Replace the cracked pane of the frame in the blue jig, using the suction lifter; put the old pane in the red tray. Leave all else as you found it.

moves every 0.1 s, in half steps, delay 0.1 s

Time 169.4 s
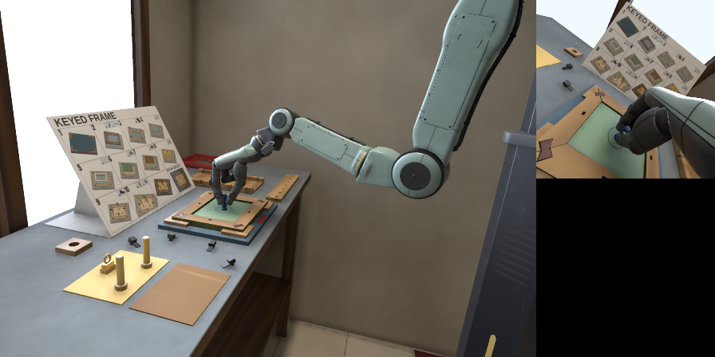C516 R474581481490599499405491528002t520545649i530565651m508567650r486552568e584542431

R485502509489500464500
R485502509488500466500
R490502506491500471500
R495504505494500478500
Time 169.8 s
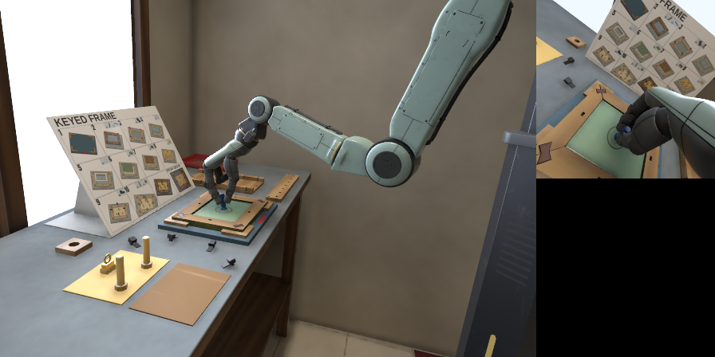C516 R472581482514599491405516528003t520544649i530565651m508566649r486552568e570538439

R499504502497500489500
R502502501
R504496501
R502488499
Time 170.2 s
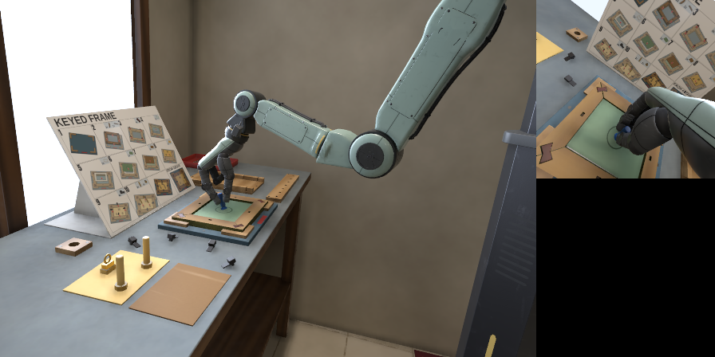C516 R471581482524596489407526527003t520544649i530565651m508566650r486552568e564536443

R500482484
R500480463501500504500
R499486434502500509500
R498494406503500511500
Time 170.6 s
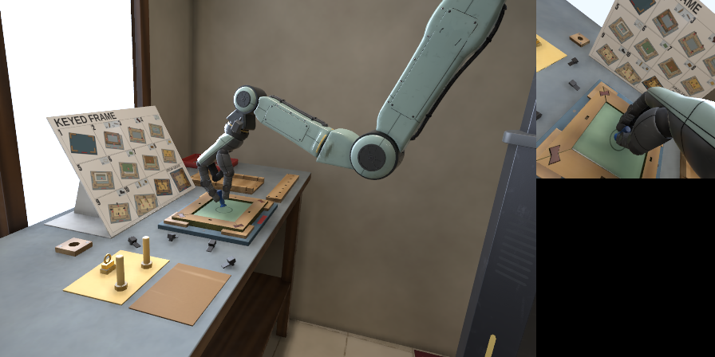C516 R471577476521597490407524528003t520544649i530565651m508566650r486552568e567537438

R497500396505500512500
R496502391503500511500
R496502391503502511500
R498502392503502513500
